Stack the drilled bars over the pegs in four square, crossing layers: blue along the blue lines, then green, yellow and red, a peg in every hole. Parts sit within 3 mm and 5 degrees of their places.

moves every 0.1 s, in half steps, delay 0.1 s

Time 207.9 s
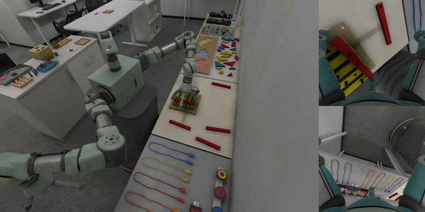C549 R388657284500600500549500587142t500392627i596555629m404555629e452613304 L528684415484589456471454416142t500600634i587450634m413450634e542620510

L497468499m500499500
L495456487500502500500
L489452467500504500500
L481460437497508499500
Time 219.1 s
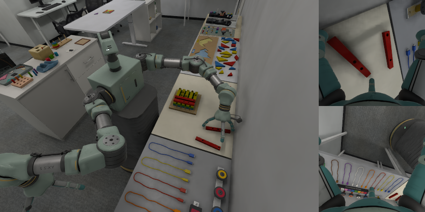C549 R387657284500600500549500587142t500392627i596555629m404555629e452613304 L577697365489587451481450415142t500601634i588449634m412449634e549635455

hold
L499498503
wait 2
Lt500494504i497502502m504503503
L498496505t500487510i490506508m511506509
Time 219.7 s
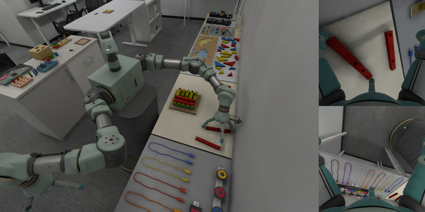C549 R387657284500600500550500587142t500392627i596555629m404555629e452613304 L578699365489587451481450415142t500601634i588450634m412449634e549635455

Lt500487509
L499496507t500488508i489506508m510506508
Lt500489504i500499499m500500499
L498498505t500491503
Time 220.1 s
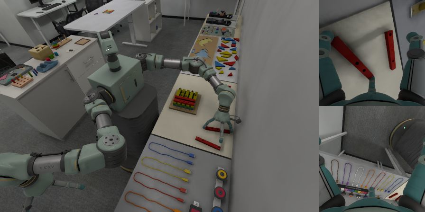C549 R387657284500600500550500587142t500392627i596555629m404555629e452613304 L578698365489587451481450415142t500584645i582455640m418455640e549635455

Lt500503498i493502504m508503504
L498498505t500503499i488506507m513506507
Lt500499500i484508508m516508508
Lt500496501i484507507m516507507
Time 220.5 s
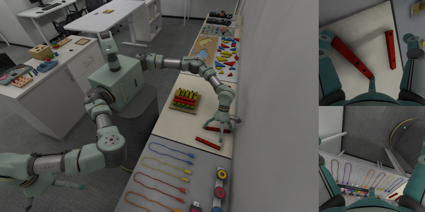C549 R387657284500600500549500587142t500392627i596555629m404555629e452613304 L578698366489587451481450415142t500584645i582456640m420457641e550635456

hold
hold
hold
L498482501
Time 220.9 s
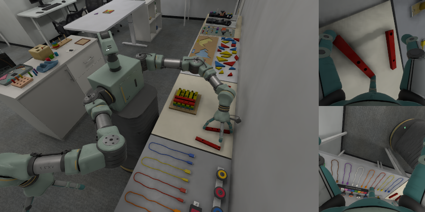C549 R387657284500600500549500587142t500392627i596555629m404555629e452613304 L578698366489587451481450415142t500580646i581458641m420459641e550635455

L499462503
L497430506
L490408515
L476400534e499434539
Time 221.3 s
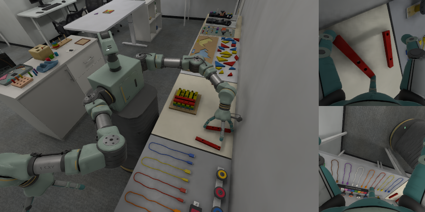C549 R388657284500600500549500587142t500392627i596555629m404555629e452613304 L578691366489587451481450415142t500580646i581458641m420459642e550629457

L461406557500504500500e500434564
L447428581
L438450594500506500500
L432476603500506500500
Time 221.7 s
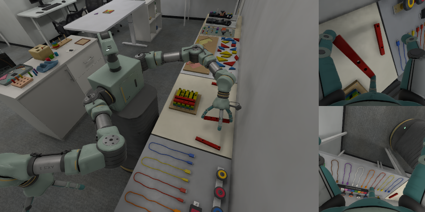C549 R387657284500600500550500587142t500392627i596555629m404555629e452613304 L569674379489587451479450416142t500580646i581458641m420459642e549618473

L430488604501508502500
L428496605503508501500
L430498604503508501500
L429500606503508501500
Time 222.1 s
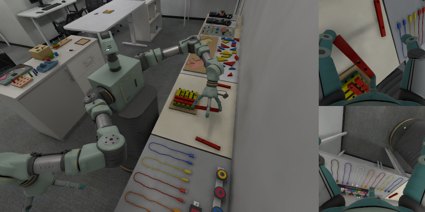C549 R387657284500600500550500587142t500392627i596555629m404555629e452613304 L556673398487587453475451417142t500580646i581458641m420459642e547617494

L429500606501508502500e469502600
L428502605501506502500
L429504602501506502500
L434506595503506501500
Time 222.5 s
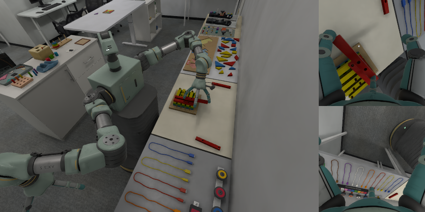C549 R387657284500600500550500587142t500392627i596555629m404555629e452613304 L544674414485587453472451417142t500580646i581458641m420459642e540618514

L444510584503506501500
L457510563
L472510543501504502500
L483504523
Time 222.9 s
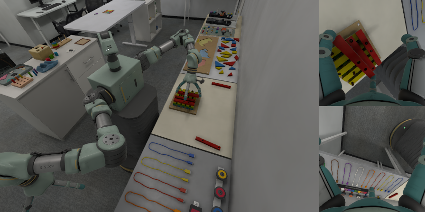C549 R387657284500600500550500587142t500392627i596555629m404555629e452613304 L535676429484587454470451418142t500580646i581458641m420459642e534622526

hold
L497498502
hold
hold
hold
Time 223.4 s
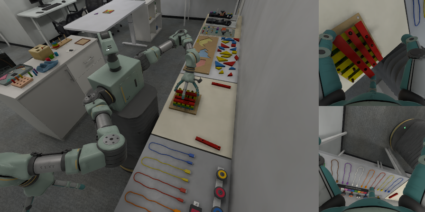C549 R388657284500600500549500587142t500392627i596555629m404555629e452613304 L533677430483587455470452418142t500580646i581458641m420459642e533622527

hold
L498510501503500498500
L500520500505500497500
L498526501
L501522502
L499522503
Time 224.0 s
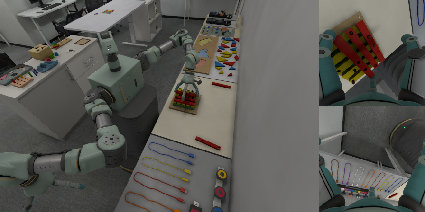C549 R388657284500600500550500587142t500392627i596555629m404555629e452613304 L534680430484589457469454417142t500580646i581458641m420459642e534623526

L499522503
hold
L498506501
hold
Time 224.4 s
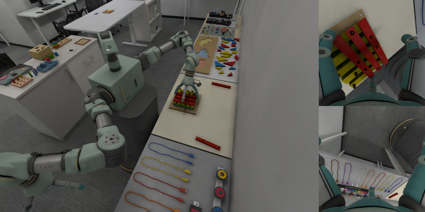C549 R388657284500600500550500587142t500392627i596555629m404555629e452613304 L534684430484589457469454417142t500580646i581458641m420459642e534625526

hold
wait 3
Lt500501500i487504506m514504506
L497498499t500507497i493500503m507500503
Lt500516492i502495497m497495497
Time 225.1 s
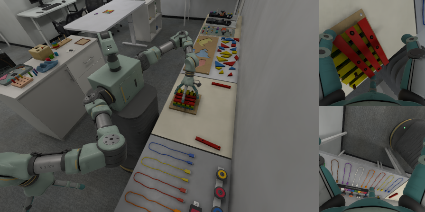C549 R388657284500600500550500587142t500392627i596555629m404555629e452613304 L534684430484589457469454417142t500584644i582458641m420459642e534625525

L498498497t500519489i507492494m492492493
Li507492493m492491492
L499494498i505493494m494493494
L497482499t500502498i501497497m498497497e502488495
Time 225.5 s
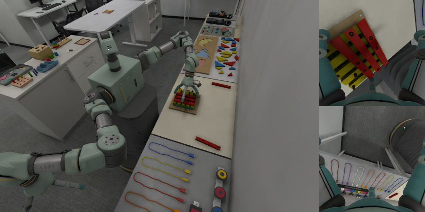C549 R388657284500600500550500587142t500392627i596555629m404555629e452613304 L534684430484589457469454417142t500601634i588449634m412450634e535624525

L498468497i500499499e501476493
L503458480i501500500m501500500e510472476
L510456460500502500500i501500500
L519464427500504500500
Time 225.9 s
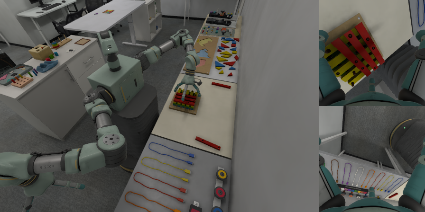C549 R387657284500600500549500587142t500392627i596555629m404555629e452613304 L534678426484589457469454417142t500601634i588449634m413450634e536620522

L527474402498506501500
L531486384498506501500
L534492380498506501500
L532494381497508499500
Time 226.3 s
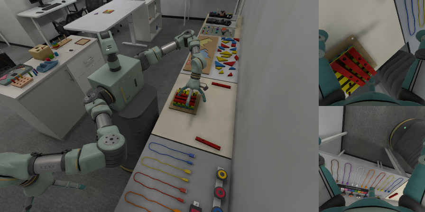C549 R388657284500600500549500587142t500392627i596555629m404555629e452613304 L541675404481588458465453419142t500601634i588450634m414450635e544616502

L533496383497508499500
L533496383496506500500
L533500383496506500500
L533502383497506499500e506508375
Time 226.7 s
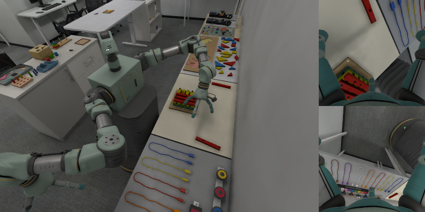C549 R387657284500600500549500587142t500392627i596555629m404555629e452613304 L546675385478588457462452421142t500601634i588450634m414450635e549616480

L534504385497506499500e499510372
L534508385497506499500
L533510387497506499500
L531518396497504499500
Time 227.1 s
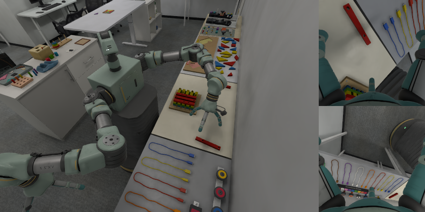C549 R387657284500600500549500587142t500392627i596555629m404555629e452613304 L553676363476587458459451423142t500601634i587450634m414450635e548619456

L528522411497504499500
L521522435
L513518458497502499500
L506510483
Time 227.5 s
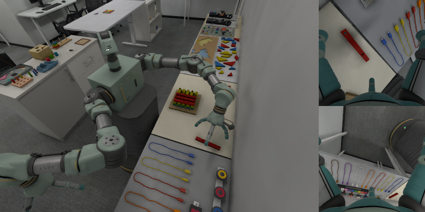C549 R387657284500600500550500587142t500392627i596555629m404555629e452613304 L557681348475587457457450424142t500601634i587450634m414450635e544625439

hold
L499498503
hold
hold
L493506495
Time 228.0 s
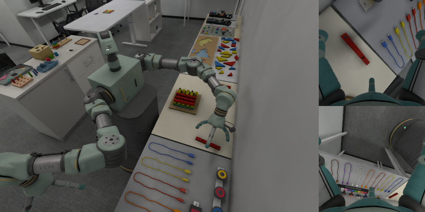C549 R387657284500600500549500587142t500392627i596555629m404555629e452613304 L557681348475587457457450425142t500601634i587450634m414450635e543625438

L488518486
L482542480
L481560479
L485566486
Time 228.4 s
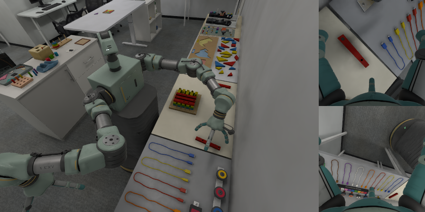C549 R387657284500600500549500587142t500392627i596555629m404555629e452613304 L555688344475587457457450425142t500601634i587450634m414450635e542630435

L492558493
L498542501
L499530503
hold
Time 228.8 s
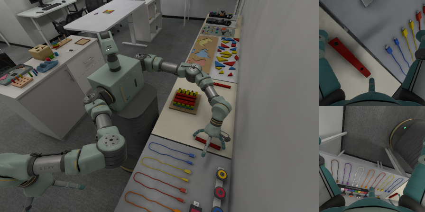C549 R387657284500600500550500587142t500392627i596555629m404555629e452613304 L554697343475587457457450425142t500601634i587450634m414450635e542635433

L497504504
hold
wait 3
L498496505
hold
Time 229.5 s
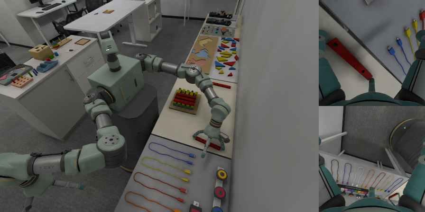C549 R387657284500600500550500587142t500392627i596555629m404555629e452613304 L554698343475587457457450425142t500601634i587450634m414450635e542636433

hold
hold
Lt500496503i497502502m504502503
L498496505t500488509i490506508m510506509
L499496507
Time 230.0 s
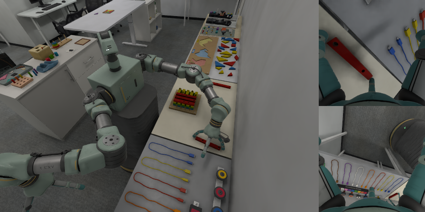C549 R387657284500600500550500587142t500392627i596555629m404555629e452613304 L554698343475587457457450425142t500599635i586451635m415451636e542636434

Lt500489508i489506508m510506508
L501498506t500490506i501499499m500499499
Lt500490504
Lt500502498i494501503m508503504
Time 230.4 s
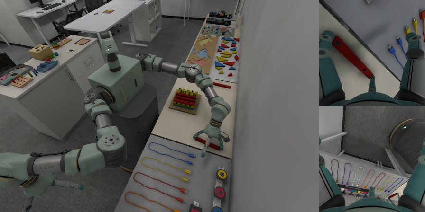C549 R387657284500600500550500587142t500392627i596555629m404555629e452613304 L555698344475587457457450425142t500584646i583454639m418454640e542636434

Lt500502498i488505506m513506507
Lt500499500i484508508m517509509
L497498504t500495502i484508508m517508508
hold
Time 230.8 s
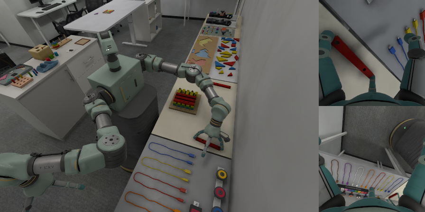C549 R387657284500600500549500587142t500392627i596555629m404555629e452613304 L555698344475587457457450425142t500583645i582457640m421459642e542636434

hold
hold
L497480504
L498460505
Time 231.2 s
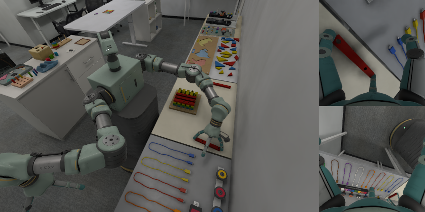C549 R387657284500600500549500587142t500392627i596555629m404555629e452613304 L555698344475587457457450425142t500580646i582459641m421461643e542635434

L499424507498496501500
L498402513498490501500
L499398523500478500500
L501414534500466500500
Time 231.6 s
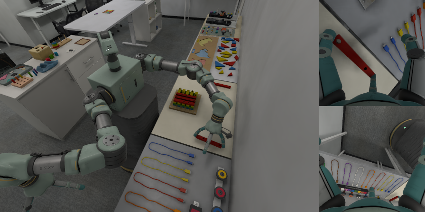C549 R387657284500600500549500587142t500392627i596555629m404555629e452613304 L555685345477586455460450423142t500580646i582459641m421461643e544626439

L503438542500458500500
L503458546500456500500
L504474548500456500500
L504484548500454500500
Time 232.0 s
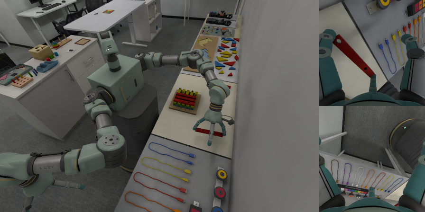C549 R387657284500600500550500587142t500392627i596555629m404555629e452613304 L556674352489587451481450415142t500580646i582459641m421461643e546616451

L504490548500454500500e500462546
L505494550500454500500
L504496553500454500500
L504498553501454502500
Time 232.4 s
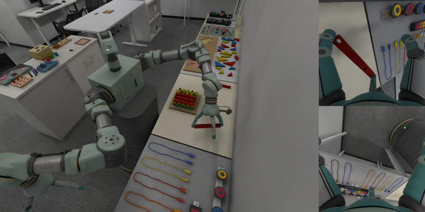C549 R387657284500600500549500587142t500392627i596555629m404555629e452613304 L558673360504587450506450414142t500580646i582459641m421461643e546609460

L504498553501454502500
L505498554501454502500
L504498555502454499500
L503498558502452499500
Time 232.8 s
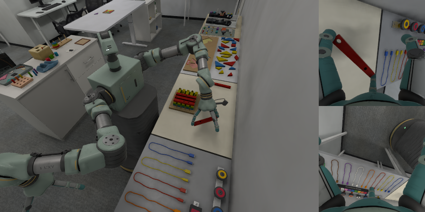C549 R387657284500600500550500587142t500392627i596555629m404555629e452613304 L559673370518587454531450419142t500580646i582459641m421461643e545603466

L502498556500452500500
L503498558500454500500
L501498559501454502500
L501498559501454502500e489476513
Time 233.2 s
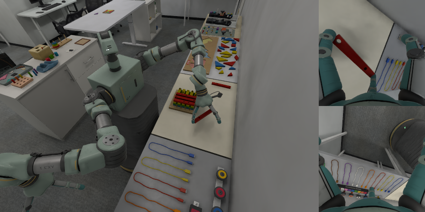C549 R387657284500600500550500587142t500392627i596555629m404555629e452613304 L560673380531587461553450431142t500580646i582459641m421461643e543599471

L499498560500454500500
L500498562502454499500
L499498563502454499500
L499498563501454502500
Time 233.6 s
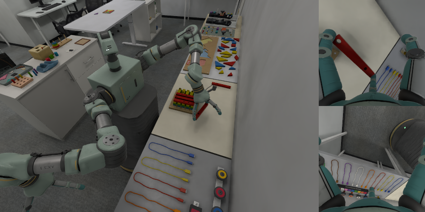C549 R387657284500600500550500587142t500392627i596555629m404555629e452613304 L560673393542587474573451452142t500580646i582459641m421461643e541595474

L497498564501454502500
L497498564501454502500
L494496563500454500500
L494498563500454500500
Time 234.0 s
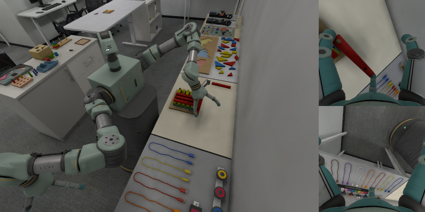C549 R387657284500600500549500587142t500392627i596555629m404555629e452613304 L560673405547587487584451476142t500580646i582459641m421461643e540593476

L493500566500454500500
L493500566502454499500e492488507
L491498565500454500500e492488507
L488498564501454502500
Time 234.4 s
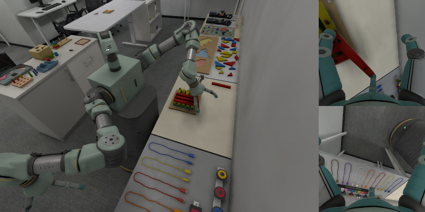C549 R387657284500600500550500587142t500392627i596555629m404555629e452613304 L559673417549587501587451501142t500580646i582459641m421461643e538590479

L488498564501454502500
L488498564501456502500
L488500564500456500500
L486500565500454500500e507518524
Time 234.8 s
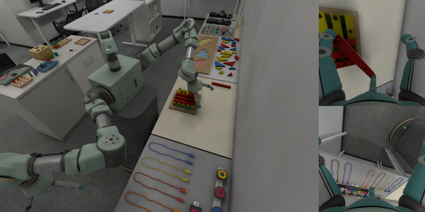C549 R387657284500600500549500587142t500392627i596555629m404555629e452613304 L557674428546588515584452526142t500580646i582459641m421461643e538590482

L486500565500454500500e508520526
L483500564501454502500e507518524
L482500563501454502500
L482500561501454502500
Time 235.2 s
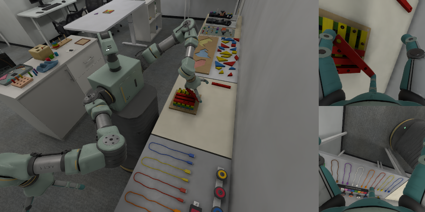C549 R387657284500600500550500587142t500392627i596555629m404555629e452613304 L554674439540588526574452547142t500580646i582459641m421461643e538592488

L482502561500454500500
L481502559500454500500e504520532
L479502560500454500500e507528537
L478504558501456502500e505528538
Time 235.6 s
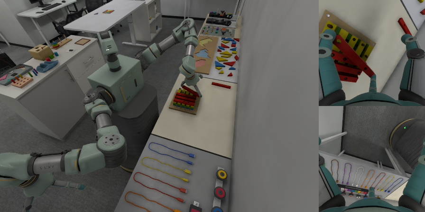C549 R387657284500600500550500587142t500392627i596555629m404555629e452613304 L551674450531588537558452566142t500580646i582459641m421461643e539596494

L480504555501458502500
L482506549500462500500
L485504538500470500500
L487504526500480500500
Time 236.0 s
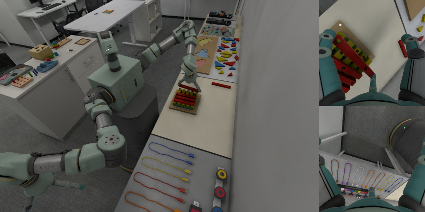C549 R387657284500600500550500587142t500392627i596555629m404555629e452613304 L546676460519588543537453580142t500580646i582459641m421461643e539599501

L493502513
L497500506500496500500
hold
hold
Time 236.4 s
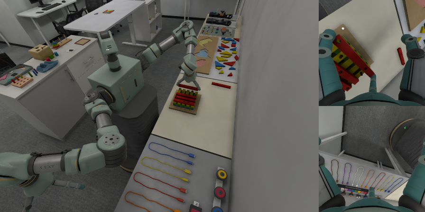C549 R388657284500600500549500587142t500392627i596555629m404555629e452613304 L546676462517588544533453581142t500580646i582459641m421461643e538600502

L498498501
hold
hold
L500498500
L499500498
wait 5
L499500503
L500508504497498499500
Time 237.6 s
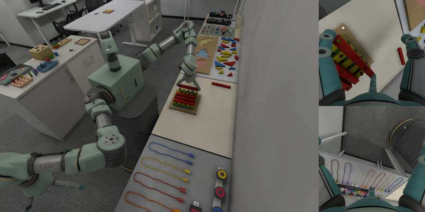C549 R387657284500600500549500587142t500392627i596555629m404555629e452613304 L546677462517588544533453581142t500580646i582459641m421461643e539600501

L501518506495498496500
L501522506
L500522504
L499522503
